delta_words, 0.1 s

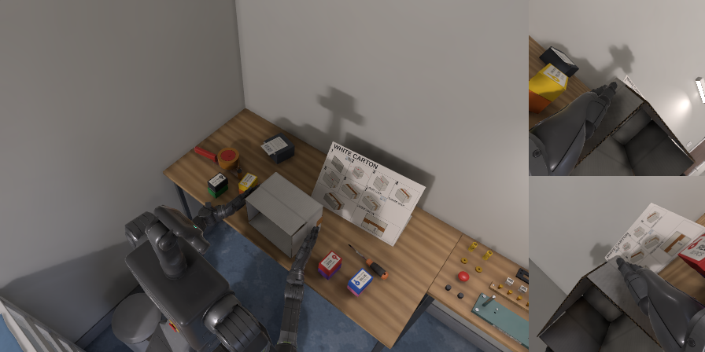R 69 1364 765, -44 -8 89, 88 -24 41, 28, tips 56 104 74, 27 141 100, 4 153 102, -18 145 97, -40 121 88. L -79 1359 910, 91 -7 -41, -40 19 -90, 30, tips 56 -104 74, 26 -144 97, 5 -153 102, -17 -145 97, -40 -123 85. Base. Camera 2273, -3 78 62, 100 3 0

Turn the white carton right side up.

R left 2 up 2 away 1 tipnear 1 tipleft 1 open 1t500500500i500503496m501500500r500499501l500503496 L right 2 up 11 away 1 tipnear 5 tipleft 5 open 1t500500500i500500500m500500500r500501501l500500500 B500500500
